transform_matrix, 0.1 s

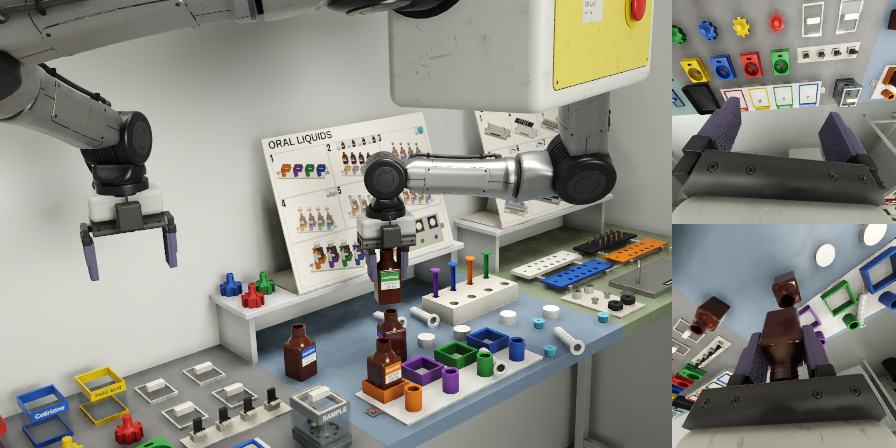R 364 -210 1030, 1 0 -100, -66 -75 -1, 42. L 472 231 1159, 0 0 -100, -47 -88 0, 94. Base. Camera -389 795 1486, 63 -73 -28, -77 -64 -5
right matrix: 0.751 -0.660 0.008 0.364 -0.660 -0.751 0.001 -0.210 0.005 -0.006 -1.000 1.030; gripper: 0.042
left matrix: 0.882 -0.471 0.004 0.472 -0.471 -0.882 0.000 0.231 0.004 -0.002 -1.000 1.159; gripper: 0.094
base: 0.000 0.000 0.000

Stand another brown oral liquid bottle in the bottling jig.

right matrix: 0.888 -0.460 0.001 0.316 -0.460 -0.888 0.003 -0.242 -0.001 -0.003 -1.000 1.029; gripper: 0.032
left matrix: 0.882 -0.471 0.005 0.472 -0.471 -0.882 0.001 0.231 0.004 -0.003 -1.000 1.158
